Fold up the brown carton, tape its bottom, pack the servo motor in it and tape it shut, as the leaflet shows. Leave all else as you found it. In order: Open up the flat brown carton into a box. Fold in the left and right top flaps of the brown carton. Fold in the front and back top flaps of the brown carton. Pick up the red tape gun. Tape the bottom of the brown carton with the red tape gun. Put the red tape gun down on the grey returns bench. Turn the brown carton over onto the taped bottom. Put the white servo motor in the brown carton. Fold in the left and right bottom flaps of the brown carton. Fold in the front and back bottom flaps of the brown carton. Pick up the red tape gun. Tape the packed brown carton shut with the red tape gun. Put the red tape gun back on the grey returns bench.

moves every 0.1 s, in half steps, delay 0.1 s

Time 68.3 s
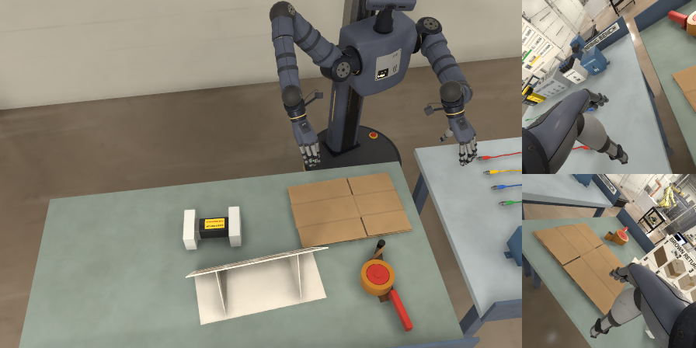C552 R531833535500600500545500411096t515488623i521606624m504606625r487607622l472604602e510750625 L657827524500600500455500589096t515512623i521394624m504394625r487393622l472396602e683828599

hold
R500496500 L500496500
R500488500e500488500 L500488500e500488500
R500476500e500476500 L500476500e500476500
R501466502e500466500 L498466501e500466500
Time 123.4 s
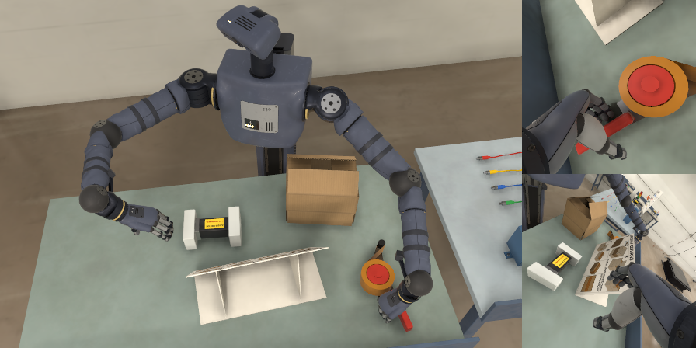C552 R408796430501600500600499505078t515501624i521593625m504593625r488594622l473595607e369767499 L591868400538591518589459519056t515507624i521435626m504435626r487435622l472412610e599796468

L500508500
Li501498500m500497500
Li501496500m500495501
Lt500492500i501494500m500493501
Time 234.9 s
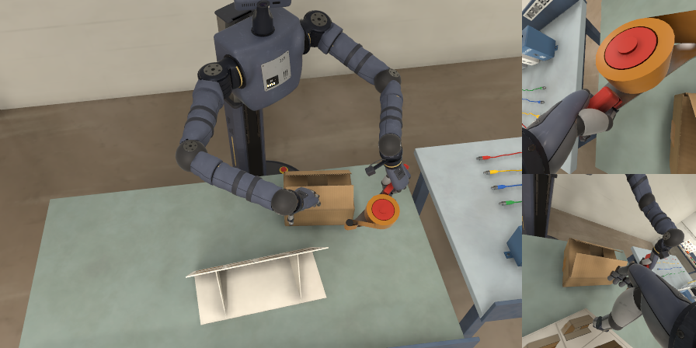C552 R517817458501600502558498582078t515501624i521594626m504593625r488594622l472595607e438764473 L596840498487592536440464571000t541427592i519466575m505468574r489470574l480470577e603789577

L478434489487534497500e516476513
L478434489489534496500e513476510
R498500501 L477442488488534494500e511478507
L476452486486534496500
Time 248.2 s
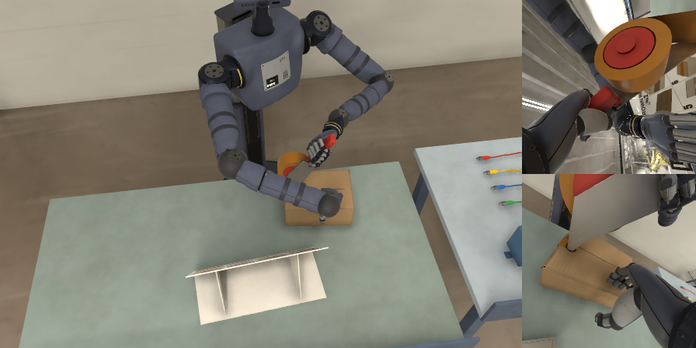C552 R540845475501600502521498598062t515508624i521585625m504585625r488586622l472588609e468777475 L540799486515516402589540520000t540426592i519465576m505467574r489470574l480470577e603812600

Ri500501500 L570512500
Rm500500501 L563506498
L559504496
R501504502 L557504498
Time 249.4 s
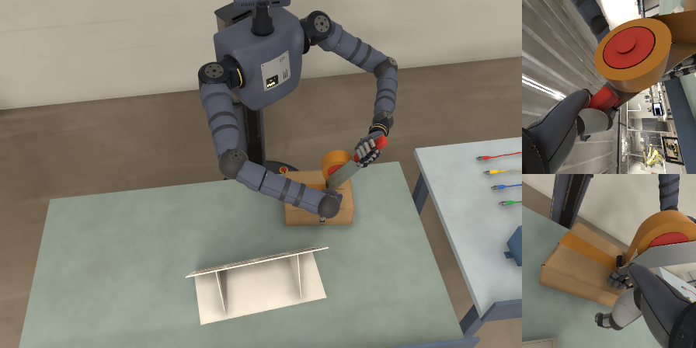C552 R540845476501600502521498598062t515508624i521585625m504585625r488586622l472588609e468777475 L580801487515516402586547521000t540426592i519465576m505467574r489470574l480470577e610806616

R497490505 L560504498
R489480519498498501500m500502500 L557504498
R475482548500484500500m500500499 L548502500497500497500
R463492576500474500500 L541502500
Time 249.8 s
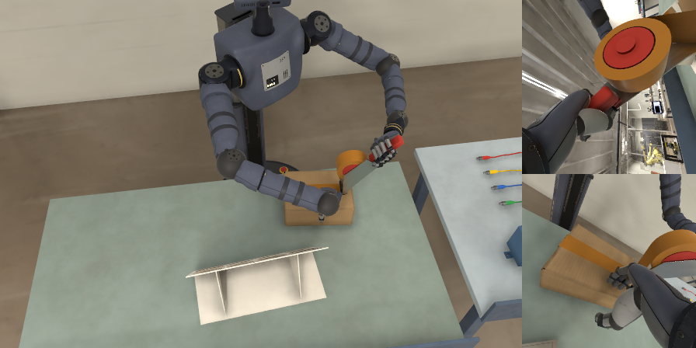C552 R539843477500600502520498598063t515508624i521585625m503586626r488586622l472588609e466776475 L591802487514517402586547521000t540426592i519465576m505467574r489470574l480470577e612804617

R472500592500480500500e471490495 L532500498497500497500
R484506592 L524498498499500498500
R494520566 L522498498498500501500
R498532535m501499500 L522500498498500504500
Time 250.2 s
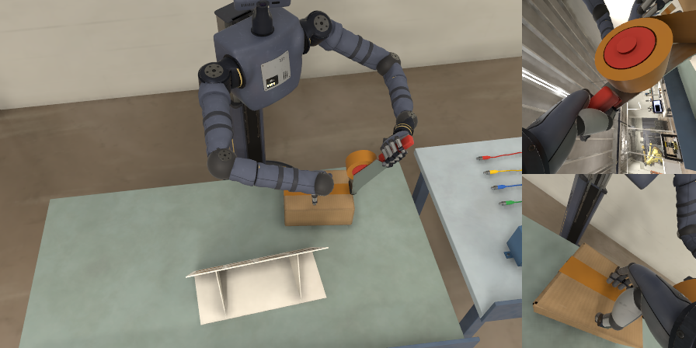C552 R533843496500600501507499600062t515508624i521585625m503586625r488586622l472588609e460774474 L598802486514517402585548521000t541426592i519465575m505467574r489469574l480470577e612803617

R498522514 L519520498500500510500
Rt499502501 L519540498501498517500
Rt500504501 L516542497500498523500
Rt500505501 L509532498500500526500
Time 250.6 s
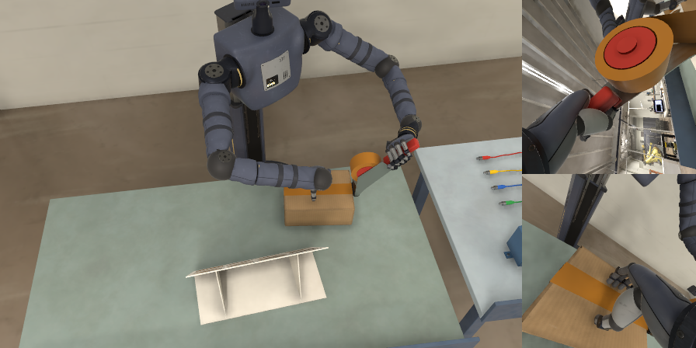C552 R533845501501600501507499600064t515505624i521584625m504584625r488586622l472588609e460776474 L604808486514517402581555521000t540426592i519465575m505467574r489469574l480470577e609808615

Rt500506501m500501501 L500516497500500523500
Ri500503501m499502501 L495506497502500519500
Rt499507500i500503500
Rt499508500
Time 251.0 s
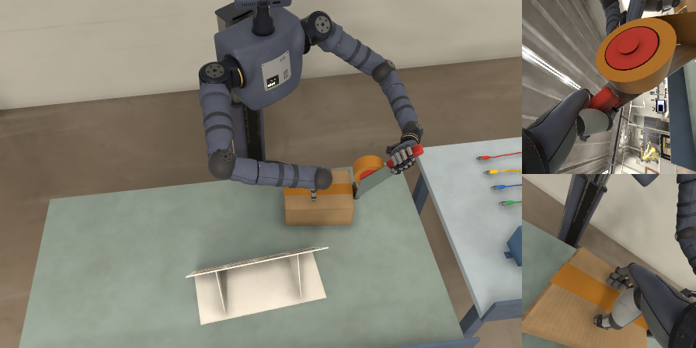C552 R533845501500600501507499600064t516505625i521584625m505584625r488586622l472588609e460776474 L606812486512517402577561520000t540427593i519466576m505467574r489469574l480470577e608810615

hold
Rt499508500
Rt499509500i500499500
Rt499510500m499502501 L490498500501498507500
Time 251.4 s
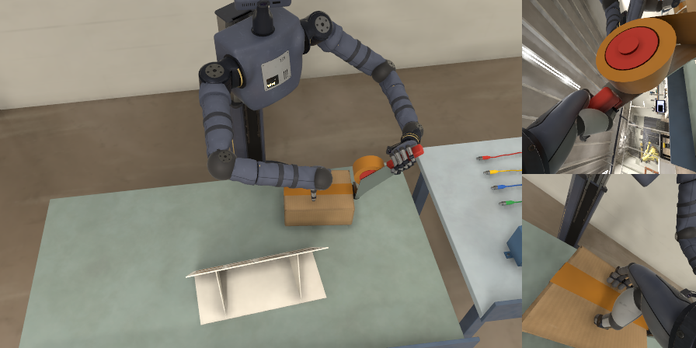C552 R533845501500600501507499600065t515505624i521587625m504585625r488586622l472588609e460776474 L606812486512517402577561520000t540427593i519466576m505467574r489469574l480470577e608810614

L491498502501498502500
Rt499511500 L494498499503498503500
hold
R498516501t500511500m500502501
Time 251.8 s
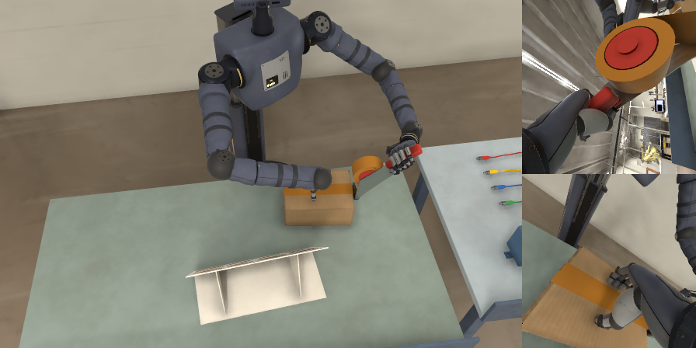C552 R533845500501600501507499600064t514506624i521586625m503585625r488586622l472588609e460776474 L605812486512517402579558520000t541427592i519466576m505467574r489469574l480470577e608810615

Rt500512500 L497498500
hold
Rt500513500m500502501 L496498498502500509500
L496498498500500510500
hold
Rt500513500
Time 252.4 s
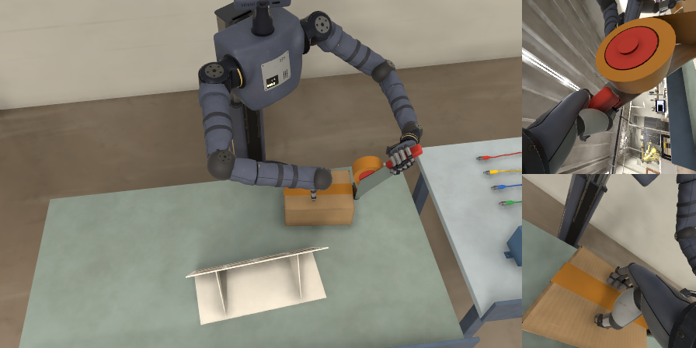C552 R533845500501600500507500600063t515507625i521586625m504586625r488586622l472588609e460776474 L605812486512516402578559520000t541427592i519466576m505467574r489469574l480470577e608810615

hold
Rt500513499
Rm500501500 L496498498
L499510498502498512500
L500524500503498513500
Rm500500501 L497530500502500512500
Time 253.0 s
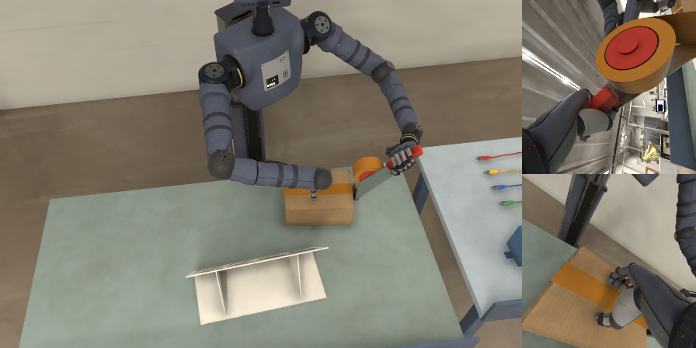C552 R533845500501600500507500600061t515510624i521586625m504586625r488586622l472588609e460776474 L606815486512517402577560520000t540427592i519466576m505467574r489469574l480470577e607812614

Rt500510500 L495528497502500512500
Ri500499500 L490526498
Rt500509500 L486518498502498506500
Rt500508500 L476500499502498499500
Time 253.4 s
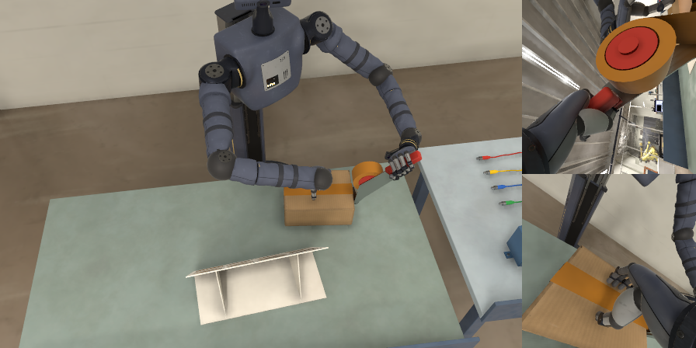C552 R533845500501600501507499600060t515510624i521585625m504586625r488586622l472588609e460776474 L606820486512517402577560520000t540427592i519466576m505467574r489469574l480470577e605814614

L463484499501500492500
L455474498500500484500
Rt500507500 L453470499501498482500
L463480499501498489500
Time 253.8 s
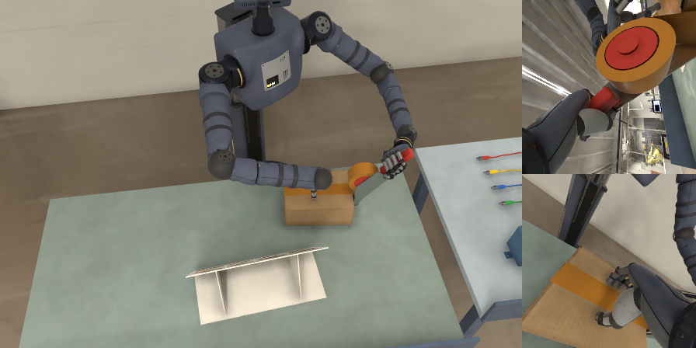C552 R533845500501600500507499600060t515510624i521585625m504585625r488586622l472588609e460776474 L599816486515514402587545520000t540427592i519466575m505467574r489469574l480470577e607811616

Rt500507500 L475492497502500499500
Rt500506500m499501501
hold
hold
R497474500t500504501i500502500m499503501r500501500 L519488498501498517500
